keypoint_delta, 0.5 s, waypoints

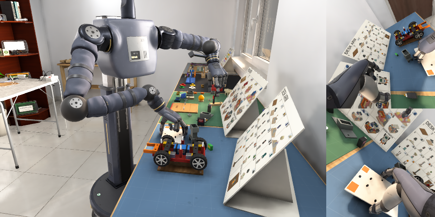R 43 446 925, 0 100 0, 99 0 -13, 90, tips 15 -6 124, 24 99 125, 6 99 125, -10 40 66, -21 39 60. L 240 274 1024, 1 100 0, -25 0 97, 46, tips 15 -5 124, 15 -88 125, 6 -44 74, -10 -40 66, -22 -39 60. Base. Camera 1216, 0 33 94, 100 0 0

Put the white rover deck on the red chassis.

R500496500519500497481500502t502539499i499481502m500483500r500500497l500500497 L500500500t500501500m500500499r500500500l500500500
